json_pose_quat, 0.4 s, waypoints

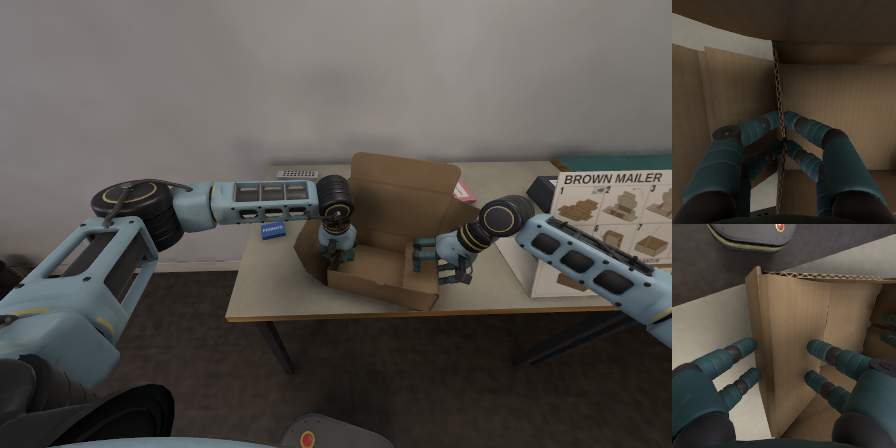R 499 -109 56, 0 38 -92, 1 92 38, 48, tips 19 -34 123, 19 29 118, -19 29 118, -19 -33 123. L 500 109 45, 17 -1 -99, -2 -100 0, 0, tips 18 5 130, 19 -8 130, -19 -7 130, -19 7 130. Base. Camera 130 20 553, 67 18 -72, 25 -97 0
{"right": {"position": [0.499, -0.109, 0.056], "rotation": [0.000, -0.006, -0.981, -0.195], "gripper": 0.048, "thumb": [0.019, -0.034, 0.123], "index": [0.019, 0.029, 0.118], "middle": [-0.019, 0.029, 0.118], "ring": [-0.019, -0.033, 0.123]}, "left": {"position": [0.500, 0.109, 0.045], "rotation": [0.002, 0.996, -0.008, 0.086], "gripper": 0.000, "thumb": [0.018, 0.005, 0.130], "index": [0.019, -0.008, 0.130], "middle": [-0.019, -0.007, 0.130], "ring": [-0.019, 0.007, 0.130]}, "base": [0.000, 0.000, 0.000]}

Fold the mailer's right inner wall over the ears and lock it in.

{"right": {"position": [0.499, -0.108, 0.050], "rotation": [0.002, -0.007, -0.991, -0.136], "gripper": 0.045, "thumb": [0.019, -0.033, 0.121], "index": [0.019, 0.028, 0.117], "middle": [-0.019, 0.028, 0.116], "ring": [-0.019, -0.032, 0.121]}, "left": {"position": [0.500, 0.109, 0.040], "rotation": [0.002, 0.996, -0.008, 0.084], "thumb": [0.017, -0.009, 0.123], "index": [0.019, 0.009, 0.121], "middle": [-0.019, 0.010, 0.121], "ring": [-0.019, -0.009, 0.123]}}
